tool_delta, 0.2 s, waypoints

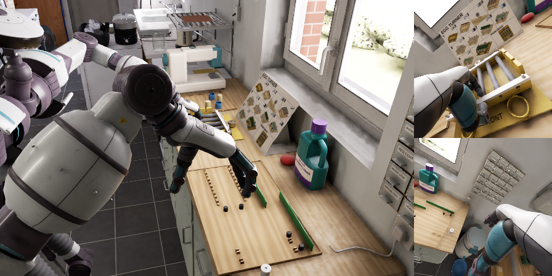R 10 443 540, 0 100 0, 100 0 4, 119, tips 21 -14 152, 30 130 154, 6 130 155. L -77 879 1573, 3 100 7, -94 5 -34, 8, tips 25 -38 133, 27 -78 136, 9 -55 91. Base. Camera 922, 0 52 85, 100 -1 0

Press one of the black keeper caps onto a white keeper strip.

R500500500t500500500i500500500m500500500 L500500498500500500501t500500500i500500500m500500502 B500500500
